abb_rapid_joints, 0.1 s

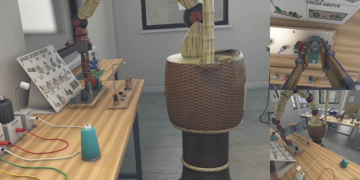R joints 0 26 28 87 0 40 164, 633 6 110, 0 0 -100, 29 -96 0, 23. Torso joints 249. Base. Camera -76 1525 471, 27 -92 -28, -96 -26 -7
MoveAbsJ [-0.5,25.9,27.5,86.8,-0.1,39.6,163.8], vmax, fine, tool0;
g_MoveTo 22.7;
Set_torso [249.5];
Set_base [0.0,0.0,0.0];

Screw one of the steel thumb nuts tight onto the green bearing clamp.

MoveAbsJ [-0.5,25.7,27.8,87.0,-0.3,39.0,138.5], vmax, fine, tool0;
g_MoveTo 37.7;
Set_base [0.2,-0.2,0.0];
